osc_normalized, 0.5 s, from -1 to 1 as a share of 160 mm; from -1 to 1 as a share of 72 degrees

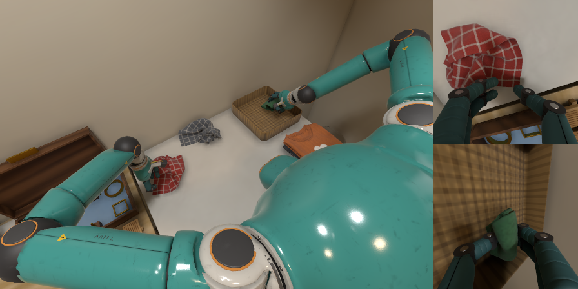R 544 -354 841, 70 -1 -71, 71 1 70, 6, tips 0 -12 145, 12 10 147, -12 14 147. L 466 307 862, 8 -4 -100, -89 44 -8, 26, tips 0 22 145, 12 -21 147, -12 -21 147. Base. Camera 1 254 1545, 55 -27 -79, -53 -85 -8

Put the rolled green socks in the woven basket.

[0.000, 0.000, 0.000, 0.000, 0.000, 0.000, 0.46, 0.000, -0.073, 0.010, 0.000, 0.064, 0.007, 0.000, 0.061, 0.008, 0.000, 0.000, 0.000, 0.000, 0.000, 0.000, 0.59, 0.000, 0.000, 0.000, 0.000, 0.000, 0.000, 0.000, 0.000, 0.000, 0.000, 0.000, 0.000]
